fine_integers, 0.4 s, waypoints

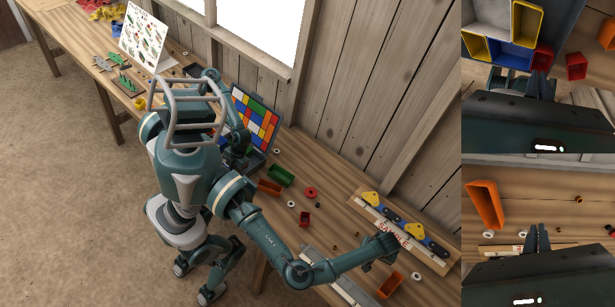R 336 -646 104, 25 8 -96, -27 96 1, 4. L 218 -25 79, -29 -1 -96, 3 -100 0, 5. Base. Camera -382 -656 1274, 44 46 -77, 73 -68 1
33554,-64622,10374,-3918,28488,713,427,21753,-2525,7929,31023,515,-4647,451,0,0,0

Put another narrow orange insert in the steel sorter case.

33135,-74643,8289,257,28435,28,714,21769,-2523,7955,31027,515,-4642,726,-3,8,0
